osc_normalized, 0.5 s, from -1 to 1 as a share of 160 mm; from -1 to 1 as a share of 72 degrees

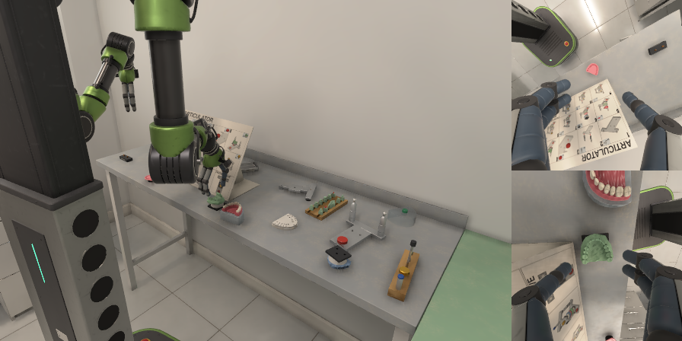R 409 -78 78, -3 0 -100, -99 14 3, 73, tips 0 -45 145, 12 44 147, -12 45 147. L 427 319 332, 0 0 -100, 71 71 0, 74, tips 0 46 146, 12 -45 147, -12 -45 147. Base. Camera -476 -740 639, 80 44 -41, 49 -87 0

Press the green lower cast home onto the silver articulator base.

[-0.006, -0.002, -0.234, -0.006, -0.002, -0.007, -0.16, 0.000, 0.000, 0.000, 0.000, 0.000, 0.000, 0.000, 0.000, 0.000, 0.000, 0.000, 0.000, 0.000, 0.000, 0.000, -0.17, 0.000, 0.000, 0.000, 0.000, 0.000, 0.000, 0.000, 0.000, 0.000, 0.000, 0.000, 0.000]
